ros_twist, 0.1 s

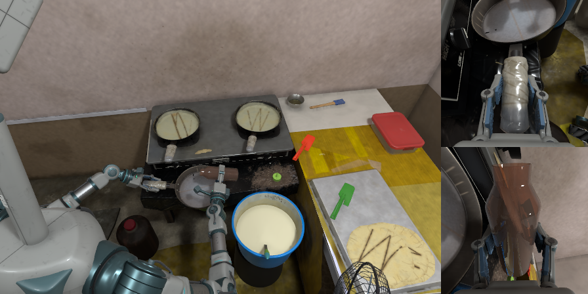R 684 -139 115, 94 34 -4, 13 -25 96, 59. L 555 144 38, 38 -68 -63, -92 -34 -20, 39. Base. Camera 3 -507 1133, 60 31 -74, 40 -91 -6

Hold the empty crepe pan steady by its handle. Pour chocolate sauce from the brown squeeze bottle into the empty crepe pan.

right_twist: {linear: {x: 0.001, y: 0.000, z: 0.021}, angular: {x: -0.22, y: -0.12, z: 0.00}}
right_gripper: {position: 0.050}
left_twist: {linear: {x: 0.000, y: 0.000, z: 0.000}, angular: {x: 0.00, y: 0.00, z: 0.00}}
left_gripper: {position: 0.029}
cmd_vel: {linear: {x: 0.000, y: 0.000}, angular: {z: 0.00}}
